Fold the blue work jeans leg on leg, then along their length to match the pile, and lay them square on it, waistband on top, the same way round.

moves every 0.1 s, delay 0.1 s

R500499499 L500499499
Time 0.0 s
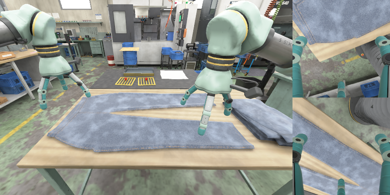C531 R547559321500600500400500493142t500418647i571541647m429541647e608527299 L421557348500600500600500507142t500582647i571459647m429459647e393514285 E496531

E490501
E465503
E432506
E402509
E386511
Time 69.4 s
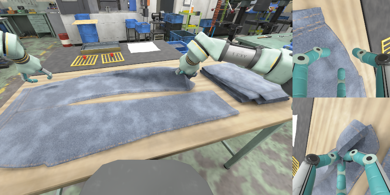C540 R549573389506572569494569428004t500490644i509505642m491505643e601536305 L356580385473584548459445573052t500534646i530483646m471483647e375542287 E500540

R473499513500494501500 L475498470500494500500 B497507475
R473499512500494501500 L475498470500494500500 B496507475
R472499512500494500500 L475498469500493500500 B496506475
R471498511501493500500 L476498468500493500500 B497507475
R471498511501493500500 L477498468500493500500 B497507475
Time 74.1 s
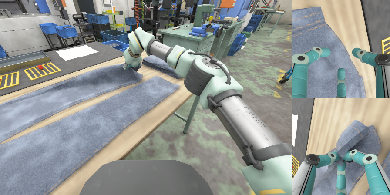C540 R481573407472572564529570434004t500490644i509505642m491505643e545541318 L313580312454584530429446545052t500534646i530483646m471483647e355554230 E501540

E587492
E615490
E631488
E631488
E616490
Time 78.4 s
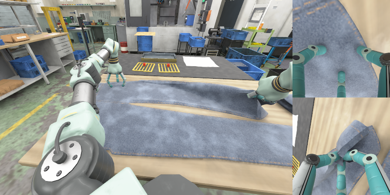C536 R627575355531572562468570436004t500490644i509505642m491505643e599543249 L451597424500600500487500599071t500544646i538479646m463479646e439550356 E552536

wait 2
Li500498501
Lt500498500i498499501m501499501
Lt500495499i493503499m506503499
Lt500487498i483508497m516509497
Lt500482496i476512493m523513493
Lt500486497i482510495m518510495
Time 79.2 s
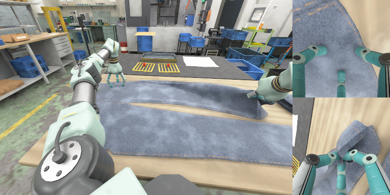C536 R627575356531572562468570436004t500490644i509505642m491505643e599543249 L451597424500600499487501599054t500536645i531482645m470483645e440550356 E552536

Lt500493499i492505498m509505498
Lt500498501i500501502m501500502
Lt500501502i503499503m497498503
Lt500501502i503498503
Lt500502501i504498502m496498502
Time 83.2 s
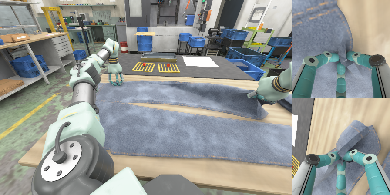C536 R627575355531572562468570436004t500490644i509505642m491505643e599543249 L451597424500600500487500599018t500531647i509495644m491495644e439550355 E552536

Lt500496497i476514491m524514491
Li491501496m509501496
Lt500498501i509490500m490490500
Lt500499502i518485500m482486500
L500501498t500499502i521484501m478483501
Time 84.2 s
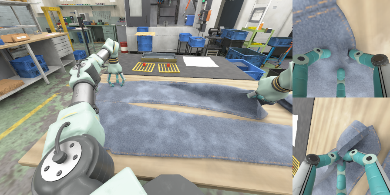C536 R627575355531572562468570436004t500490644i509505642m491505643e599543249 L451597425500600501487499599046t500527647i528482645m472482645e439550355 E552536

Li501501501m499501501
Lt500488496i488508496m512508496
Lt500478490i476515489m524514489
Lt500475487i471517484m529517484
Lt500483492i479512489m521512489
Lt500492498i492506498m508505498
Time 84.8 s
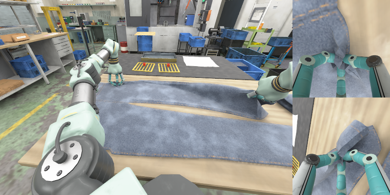C536 R627575355531572562468570436004t500490644i509505642m491505643e599543249 L451598424500600500487500599006t500510640i510493639m490494638e439550355 E552536

Lt500496501i499502502m502501502
Lt500498501i501501502m499500502
Lt500499500i502500502m499499502
Lt500505501i505498503m495497503
Lt500511503i508496505m492496505
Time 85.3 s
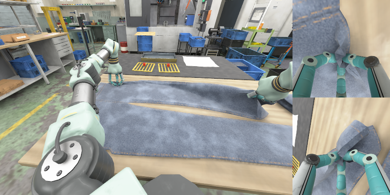C536 R627575355531572562468570436004t500490644i509505642m491505643e599543249 L451598424500600500487500599011t500511644i512492643m488493642e439550355 E552536

Lt500512503i508496504m492496504
Lt500511503i508496504m493496504
Lt500509502i508496503m493496503
Lt500502501i502499501m498499501
Lt500493498i494504498m506503498
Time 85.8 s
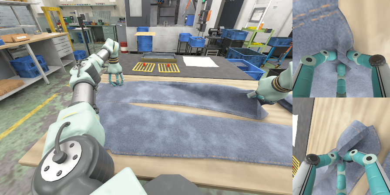C536 R627575356531572562468570436004t500490644i509505642m491505643e599543250 L451597424500600500487500599026t500523646i517490645m483490645e439550355 E552536

Lt500486495i486509493m514508493
Lt500481491i479512487m521512487
Lt500487494i485509491m515509491
Lt500494498i491504496m509505496
Lt500493497i490505495m511506495
Lt500491496i489506494m512506493
Lt500484491i480511486m521511485
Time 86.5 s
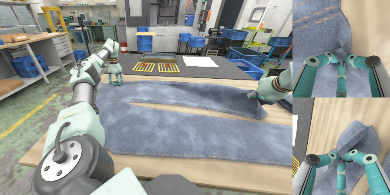C536 R627575355531572562468570436004t500490644i509505642m491505643e599543249 L451598424500600500487500599005t500512643i508495642m491495642e439550355 E552536

Lt500482490i478512485m522512484
Li478512484m522513483
Lt500482490
hold
Lm522513483
hold
Lt500482489m523513483
hold
Li478513484
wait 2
L499498498i478513483
R500498498 L499496497501500500500
R500497497 L499492496502501500500
R501496497 L499488494504501500500
R501494496 L499482491505501501500
R502493495 L499478489506501501500
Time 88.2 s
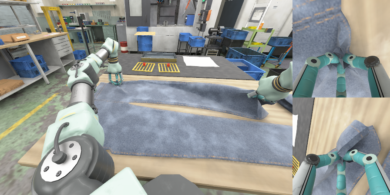C536 R627575355531572562468570436004t500490644i509505642m491505643e599543249 L451596423500600502488498599004t500511643i508495642m492495643e436550354 E552536

R502493495501499500500 L499474486507502501500t500481489
R503492495 L498471483509502501500
R503492495 L498470481510502501500
R503491494 L498470479511502501500m523513483
R503491494501500499500 L498470477512502501500i478513483
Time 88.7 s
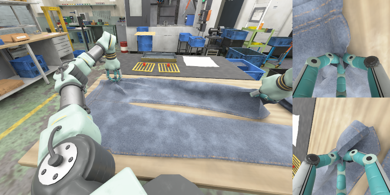C536 R629572354531571563468570436004t500490644i509505642m491505643e601542248 L450585418498599514491485598003t500511644i507495642m492495643e423551348 E552536

R503491495501499499500 L498471476512502501500
R504491495 L497472474512502501500
R504491495 L497473473512501501500t500480488
R504492494 L497475471512501501500
R503492494501500500500 L497476471512501501500
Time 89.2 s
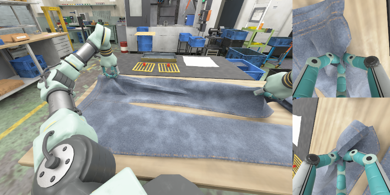C536 R630569353531571563469571436004t500490644i509505642m491505643e602540246 L449574409498595532493468595003t500512644i507495643m492496642e413554341 E552536

R503492495 L497478470512502500500
R503491495501499500500 L497480469512503500500
R503491495 L497482469512504500500e479503481
R503491495 L496483468511504501500e479501480
R503491495501499499500 L496484467511504501500e478499478
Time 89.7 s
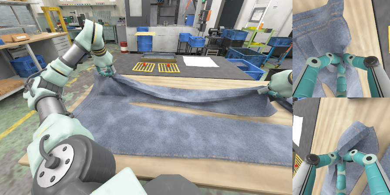C536 R632567352530570564470571436004t500490644i509505642m491505643e602539245 L448567399499588547496453588003t500512644i507495643m492496642e406557335 E552536

R503492495 L496485466511503500500e481500478
R503492495 L497487468510503500500e482501479
R503492495501500500500 L497489471509503500500e484500480
R503493496 L497492476507503500500e486501482
R502495496 L497494480505502500500e489499485
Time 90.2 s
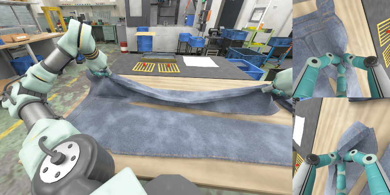C536 R633563351530570565471572437004t500490644i508505642m491505643e603538244 L447561385501580561501439580003t500512644i507495643m492496642e396557324 E552536

R501496497 L498495485504501500500e492499489
R501497497 L499496490e494498493
Le497499496
L500497497501501500500
hold
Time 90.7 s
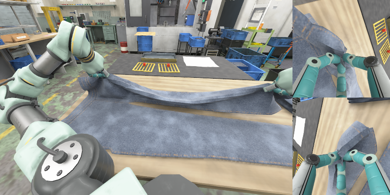C536 R634563350530570565471572437004t500490644i508505642m491505643e603538244 L446560381501577564502436577003t500512644i507495643m492496642e394556320 E552536

hold
hold
hold
hold
R500498497 L499497497
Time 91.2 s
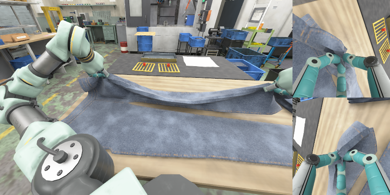C536 R634563350530570565471572437004t500490644i508505642m491505643e604538244 L446560381502577564503436576003t500512644i507496643m492496642e394556320 E552536

L499496497
hold
hold
hold
hold
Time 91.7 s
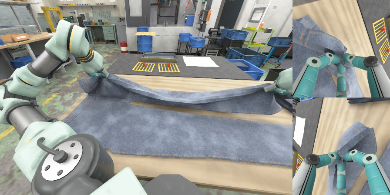C536 R634562350530570565471572437004t500490644i508505642m491505643e604537244 L446559381502576564503436576003t500512644i507496643m492496642e394556320 E552536

hold
hold
hold
hold
hold
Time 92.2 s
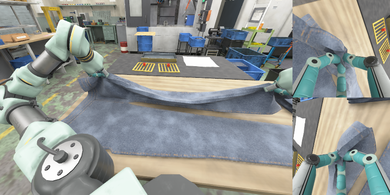C536 R634562350530570565471572437004t500490644i508505642m491505643e604537244 L446559381502577564503436576003t500512644i507496643m492496642e394556320 E552536

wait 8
R501498497 L501498498
R502498496 L502498499 B500500502
R503498495 L503498500 B500499503
R503498495500501500500 L504498501500501500500 B500498504
R504499493 L506497502 B500498505
R505498492500502500500 L507497503500502500500 B500498507
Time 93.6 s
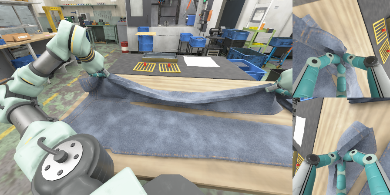C536 R635562349531570565470572437004t500490644i508505642m491505643e605537243 L447559381502577564503436577003t500512644i507496643m492496642e394556321 E552536

R506498491 L508498504500502500500 B500498508
R507498490501502500500 L509498505500502500500 B500497509
R508498488501503500500 L511498505500503500500 B500497510
R509499487501503500500 L513497506501503500500 B500497511
R510499487500503500500 L514498506501503500500 B500496512
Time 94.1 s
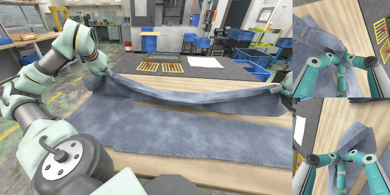C536 R638562346533569564469572438004t500490644i508505642m491505643e607538240 L451559384504577564506436577003t500512644i507496643m492496642e397555324 E552536

R511498486500503500500 L515498507500503499500 B500496513
R512498484500504500500 L517497507500504500500 B500496515
R512498483500504500500 L518497508500504500500 B500495516
R512498482500504500500 L519498509500504500500 B500495516
R514498480500504500500 L521498509501504500500 B501495517
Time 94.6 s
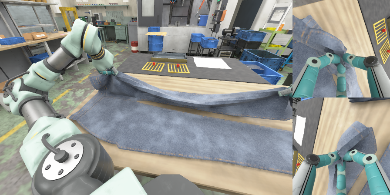C536 R642563340536569562465572440004t500490644i508505642m491505643e611537235 L458559387508577563509436576003t500512644i507496643m492496643e401554329 E552536

R514498479500505500500 L522498510501505500500 B501494518
R514499479500505500500 L524498510500505500500 B500494519
R515498477500505500500 L525497509500505500500 B500494520
R514497476500505500500 L525497509500505499500 B500494520
R515498476500506500500 L526498510501505499500 B500493521
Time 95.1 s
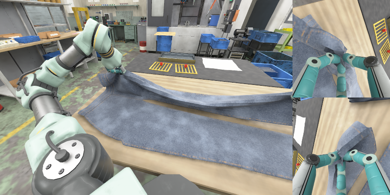C536 R648562332540569560462572442004t500490644i508505642m491505643e615537228 L468559392512577563515436576003t500512644i507495643m492496643e406553335 E552536

R515498475500506500500 L528498510501506500500 B500493522
R516498474500506500500 L529498509501506500500 B501493523
R516498473500506500500 L530498509500506500500 B501493523
R515499472500506500500 L530498509500506500500 B500493523
R515498471500506500500 L531498508500506500500 B500493524
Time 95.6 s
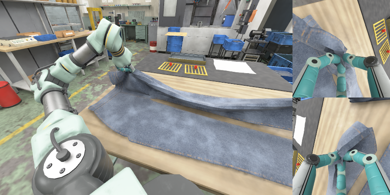C536 R655563322545570556457572446004t500490644i508505642m491506643e619536220 L480559397517577562520436574003t500512644i507495643m492496643e414552341 E552536

R514497470501506500500 L531497507501506500500 B500493524
R514498470500506500500 L532497508501507500500 B500492525
R514499469500507500500 L533498508501507500500 B500492525
R514499468500507500500 L534497507500507500500e525495513 B501492525
R513499468500507500500 L534498506500506500500 B501493525
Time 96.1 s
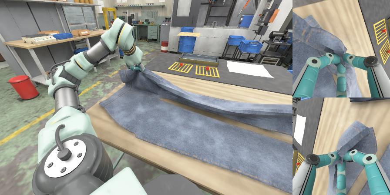C536 R661562310550569552452572450004t500490644i509505642m491505643e622536211 L494559401523577560528436571003t500511644i507495643m492496643e423551348 E552536

R513499469500507500500 L535497505500506499500 B500492525
R512498468500507500500 L534498504501507499500 B500492525
R511497467500507500500 L534497503501507499500 B500492525
R511498467500506500500 L534497503501507500500 B500493525
R510499468500506500500 L535498503500506500500 B500492525
